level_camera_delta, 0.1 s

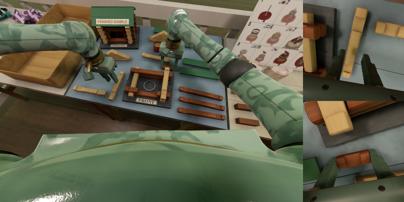R 91 466 398, -4 98 -20, -97 1 25, 59. L -187 421 286, 13 99 -4, -96 14 25, 33. Base. Camera 1324, 0 92 39, 100 0 0

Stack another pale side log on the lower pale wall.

R500488499500500500490 B500500500
